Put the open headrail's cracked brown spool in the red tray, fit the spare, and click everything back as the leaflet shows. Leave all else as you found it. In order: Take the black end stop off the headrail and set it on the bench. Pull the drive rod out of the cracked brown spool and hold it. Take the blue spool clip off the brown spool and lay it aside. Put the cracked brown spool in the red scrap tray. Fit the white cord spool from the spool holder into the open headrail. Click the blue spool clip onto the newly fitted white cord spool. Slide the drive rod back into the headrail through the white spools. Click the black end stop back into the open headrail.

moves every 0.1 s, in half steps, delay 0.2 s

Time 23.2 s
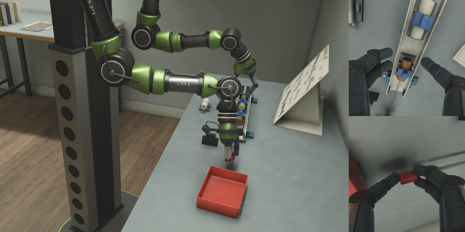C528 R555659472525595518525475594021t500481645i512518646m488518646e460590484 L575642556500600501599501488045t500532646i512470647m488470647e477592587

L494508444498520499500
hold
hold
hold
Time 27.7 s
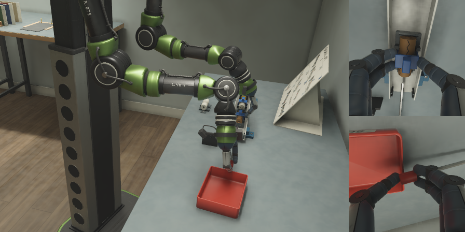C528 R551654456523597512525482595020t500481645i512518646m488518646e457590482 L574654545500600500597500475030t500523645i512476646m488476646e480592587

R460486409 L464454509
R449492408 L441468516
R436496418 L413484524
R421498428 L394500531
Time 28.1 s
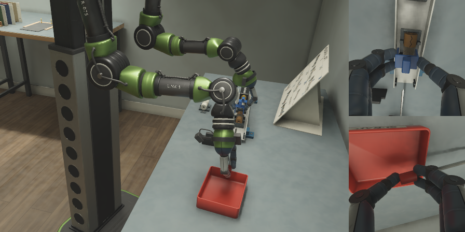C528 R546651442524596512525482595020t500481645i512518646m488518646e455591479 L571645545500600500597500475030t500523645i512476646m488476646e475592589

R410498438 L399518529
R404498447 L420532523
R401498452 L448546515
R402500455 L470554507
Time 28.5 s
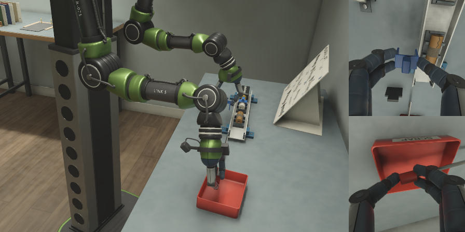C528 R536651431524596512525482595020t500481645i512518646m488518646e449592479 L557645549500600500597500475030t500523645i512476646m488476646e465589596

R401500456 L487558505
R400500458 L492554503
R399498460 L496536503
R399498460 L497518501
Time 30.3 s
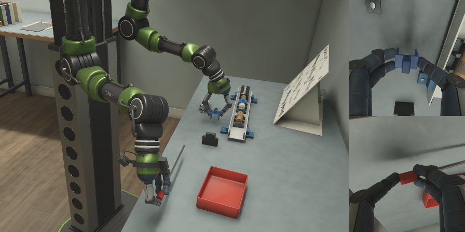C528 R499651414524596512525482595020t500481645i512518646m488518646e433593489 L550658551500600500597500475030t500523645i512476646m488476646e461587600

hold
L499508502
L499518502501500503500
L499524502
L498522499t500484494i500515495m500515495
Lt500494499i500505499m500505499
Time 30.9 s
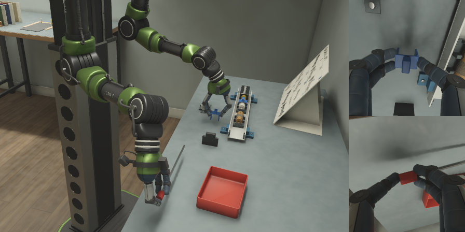C528 R498651414524596512525482595020t500481645i512518646m488518646e433593489 L550660551499600500597501475030t500523645i512476646m488476646e462587599

Lt500501500i500499500m500499500
Lt500502500i500498500m500498500
Lt500503500i500497500m500497500
Lt500503500i500496500m500496500
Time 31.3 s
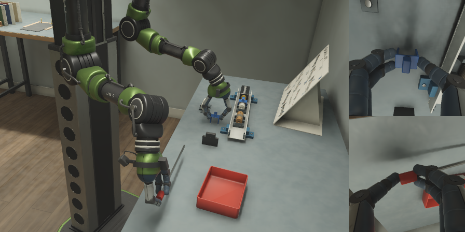C528 R499651414524596512525482595020t500481645i512518646m488518646e433593489 L550662551499600501597502475034t500525645i512474647m488474647e462587599

L499500502i500497500m500497500
Lt500502500
Rt500515495i500486495m500486495 Lt500502500
Lt500502500
hold
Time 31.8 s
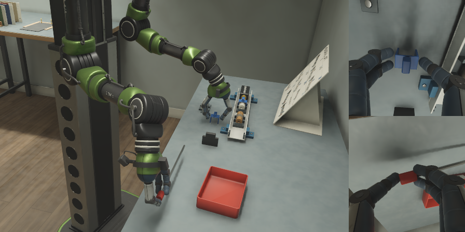C528 R499651414524596512525482595020t500481645i512518646m488518646e433593489 L550662551499600501597502475041t500529645i512471647m488471647e462587599

hold
L499476502t500505500i500496500m500496500
L499452502t500513500i500487500m500487500
L504434500t500518500i500482500m500482500
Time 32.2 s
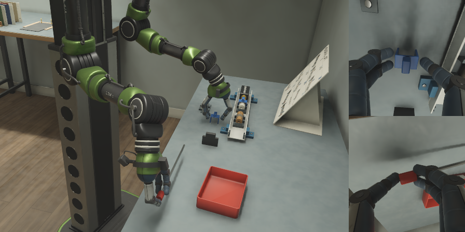C528 R498651414524596512525482595020t500481645i512518646m488518646e433593489 L550662551499600501597502475043t500530645i512471647m488471647e462587599

L510430498500498500500
L520440496498482499500t500508500
L527454495496464498500
L530472493494442495500
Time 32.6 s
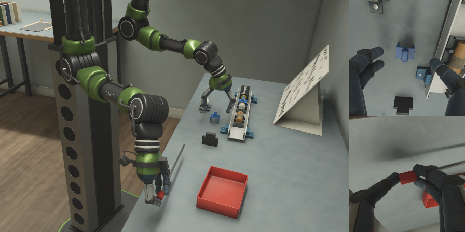C528 R498651414524596512525482595020t500481645i512518646m488518646e433593489 L551652551499600501597501476076t500547645i512454647m488454647e461587599

L530482493492426494500
L531488491492418494500
L533492492492414494500
L537494489493414492500
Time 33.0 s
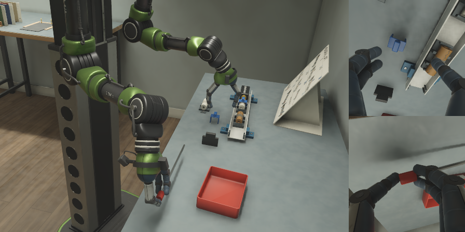C528 R499651414524596512525482595020t500481645i512518646m488518646e433593489 L556647549501600497600499508080t500549645i512452647m488452647e465589598

L538498490493414492500
L538498490491414491500
L538500490490414493500
L536502491490414493500
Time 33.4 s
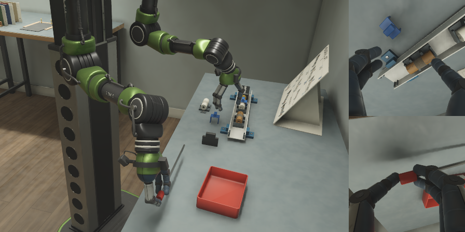C528 R499651414524596512525482595020t500481645i512518646m488518646e433593489 L563647548507600494584497554080t500549645i512452647m488452647e474591594

L533504492492416494500
L530508493494422495500
L528512493494434495500
L525524494495456496500
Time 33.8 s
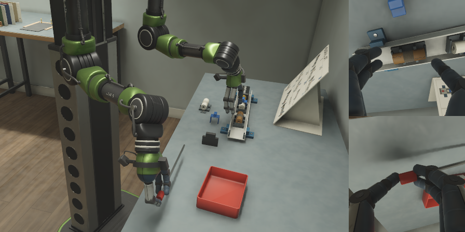C528 R499651414524596512525482595020t500481645i512518646m488518646e433593489 L569648546515599494544498590080t500549645i512452647m488452647e485593586

L522534495
L514544498500492500500
L507544499t500496500i500504500m500504500
L500532500t500495500i500505500m500505500
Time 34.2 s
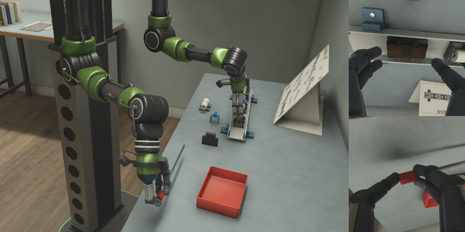C528 R499651414524596512525482595020t500481645i512518646m488518646e433593489 L573652545518598496526499597080t500549645i512452647m488452647e489593582

Lt500495500i500505500m500505500
Lt500495500i500505500m500505500
Lt500495500i500505500m500505500
L499500502t500495500i500505500m500505500
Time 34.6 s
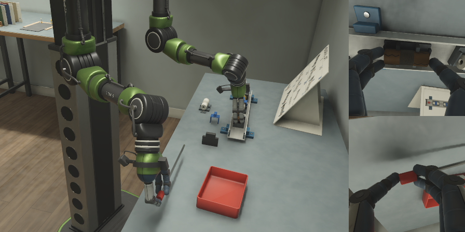C528 R499651414524596512525482595020t500481645i512518646m488518646e433593489 L574657545517598496525499597070t500544645i512457647m488457647e491593581

Lt500497500i500502500m500502500
Lt500493499i500505499m500505499
Lt500488498i500509499m500509499
Lt500487498i500510499
Lt500486498i500511499m500511499
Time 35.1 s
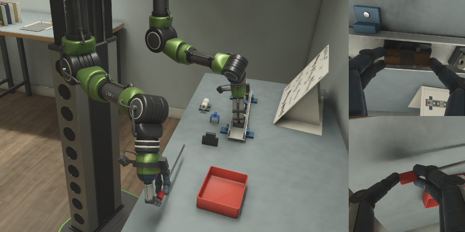C528 R498651414524596512525482595020t500481645i512518646m488518646e433593489 L574657545518598496525499597066t500542645i512459646m488459646e491593581

Lt500487499
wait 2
L497480501
L496460498
L495448487
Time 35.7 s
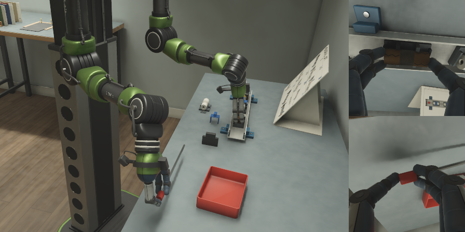C528 R499651414524596512525482595020t500481645i512518646m488518646e433593489 L574657545518598496525499597065t500541645i512459646m488459646e491593581

L490450471500502500500
L483462443497510496500
L475472414495518496500
L468484391495524493500
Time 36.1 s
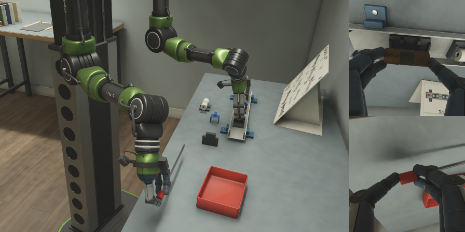C528 R499651414524596512525482595020t500481645i512518646m488518646e433593489 L573650543518598496525499597065t500541645i512459646m488459646e491593581

L465490376495526493500
L461496370495526493500
L461498365493526492500
L460500367492526494500
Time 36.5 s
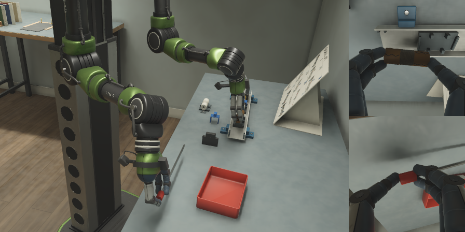C528 R499651414524596512525482595020t500481645i512518646m488518646e433593489 L569647524521597491538500593065t500541645i512459646m488459646e494593577

L462498368492526494500
L462498368494526495500
L462498368495526493500
L463498366495526493500
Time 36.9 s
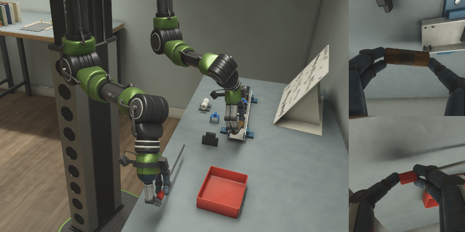C528 R499651413524596512525482595020t500481645i512518646m488518646e433593489 L563647502523596485551501586065t500541645i512459646m488459646e497591568

L460498367493526492500
L460498367492526494500
L462498368492526494500
L462498368493526492500i500514499m500503500
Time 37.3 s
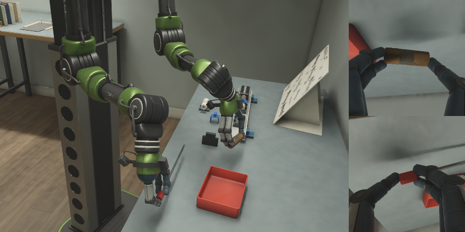C528 R498651413524596512525482595020t500481645i512518646m488518646e433593489 L557647479525595479563501578064t500540645i512459646m488460646e500588555

L463498371495526493500i500517498m500498500
L463502375493528492500
L467506386495526493500
L474514412494520495500
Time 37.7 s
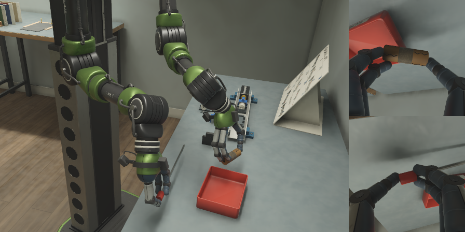C528 R498651413524596512525482595020t500481645i512518646m488518646e433593489 L551647457525593473574500568059t500538645i512457647m488467646e501582541

L481518439
L490516471
L495508488
hold
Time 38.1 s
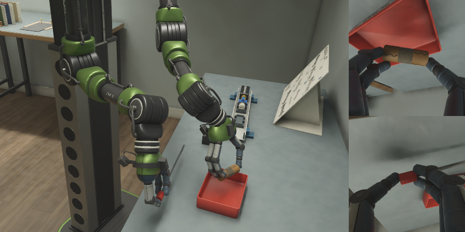C528 R498651413524596512525482595020t500481645i512518646m488518646e433593489 L547649442525591468580499559060t500538645i512457647m488466646e501577531

hold
hold
hold
hold
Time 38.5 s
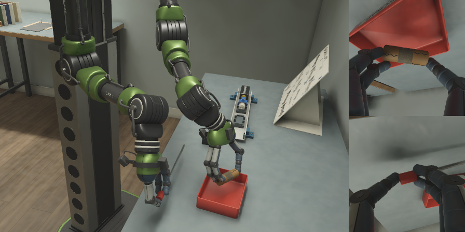C528 R498651413524596512525482595020t500481645i512518646m488518646e433593489 L547650441525591467581500559060t500538645i512457647m488466646e501576530

hold
L500500504
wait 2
L500514504497500507500
L500530504493500510500
L500544504493500510500
L499546502
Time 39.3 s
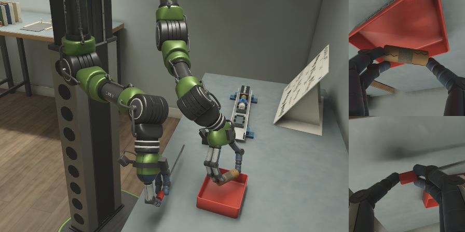C528 R498651413524596512525482595020t500481645i512518646m488518646e433593489 L547652441523591467581502559060t500538645i512457647m488466646e501576530

L499544502
L499540502t500492499i500512499
L499528502t500497500i500504500
Lt500501500i500499500
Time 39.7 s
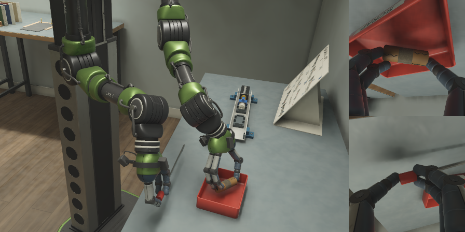C528 R498651413524596512525482595020t500481645i512518646m488518646e433593489 L547659441520591464580506559060t500538645i512457647m488466646e503574528

Lt500502500i500498500m500498500
Lt500504500i500497500m500496500
Lt500504500i500496500m500495500
Lt500507500i500494500m500488501
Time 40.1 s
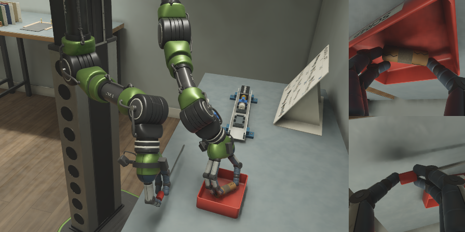C528 R498651413524596512525482595020t500481645i512518646m488518646e433593489 L547662441520591464580506559062t500540645i512455647m488466646e503573526

Li500497500m500490501
Li500501500
Li500504500
hold
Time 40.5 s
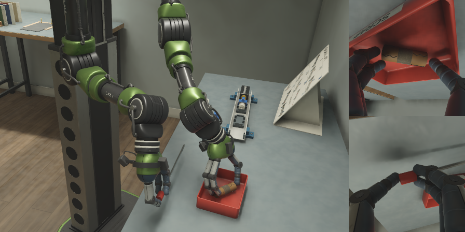C528 R498651413524596512525482595020t500481645i512518646m488518646e433593489 L547662441520591464580506559076t500546645i512450647m488456647e503573526

hold
L501476503
L500452504
L499432506
L499428515t500502500i500498500m500498500
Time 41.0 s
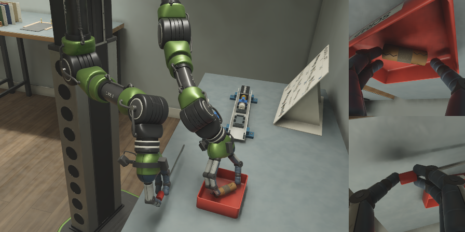C528 R498651413524596512525482595020t500481645i512518646m488518646e433593489 L547660441520591464580506559077t500547645i512453647m488454647e503575528

L498432532502498501500
L498440555501494503500
L496456585503488504500
L497470612505484504500
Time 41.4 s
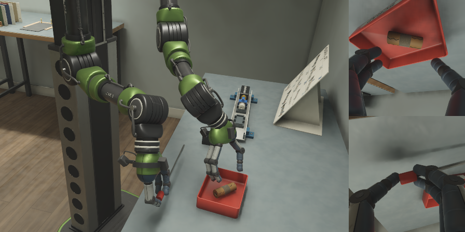C528 R498651413524596512525482595020t500481645i512518646m488518646e433593489 L547648445520591465580506560080t500549645i512452647m488452647e501580536

L496484632506482505500
L496492640506480505500
L494498644506480505500
L494500644505480503500
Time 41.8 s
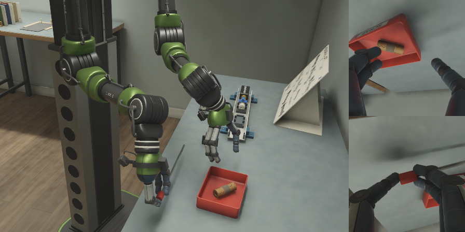C528 R498651413524596512525482595020t500481645i512518646m488518646e433593489 L546645464520593469574506567080t500549645i512452647m488452647e498588552

L495500642505480503500
L495500642507480503500
Rt500514495i500485494 L495500642506480505500
L495500642506480505500
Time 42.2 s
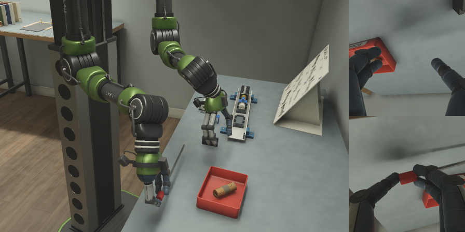C528 R498651413524596512525482595020t500481645i512518646m488518646e433593489 L545645487522594474565506575080t500549645i512452647m488452647e493592570

L495500642506482505500
L495500642506480505500
L495500642507480503500
L495500642507480503500
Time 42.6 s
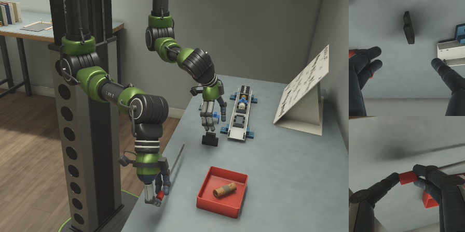C528 R498651414524596512525482595020t500481645i512518646m488518646e433593489 L545645511521596479557506582080t500549645i512452647m488452647e487593586

L495498642507482503500
L494498640507482503500
L494498640507480503500
L494500640505480503500
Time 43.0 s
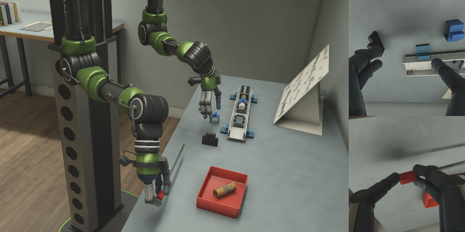C528 R498651414524596512525482595020t500481645i512518646m488518646e433593489 L544645534520597485547504588080t500549645i512452647m488452647e478591600

L495500642505480504500
L494500641506480505500
L494500641507480503500
L493504637507480503500
